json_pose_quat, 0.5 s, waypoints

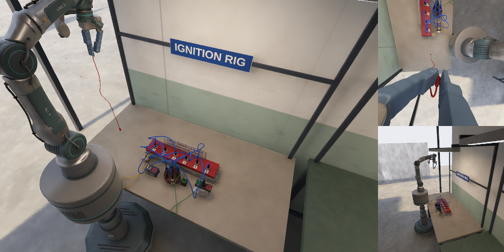R 342 -86 736, -9 8 -99, -77 62 12, 8. Base. Camera -520 -579 1179, 70 4 -71, 7 -100 2
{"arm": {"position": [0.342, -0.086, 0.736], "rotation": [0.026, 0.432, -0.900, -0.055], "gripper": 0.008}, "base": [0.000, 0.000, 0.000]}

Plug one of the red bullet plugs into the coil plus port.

{"arm": {"position": [0.343, -0.084, 0.736], "gripper": 0.000}, "base": [-0.025, -0.006, 0.000]}
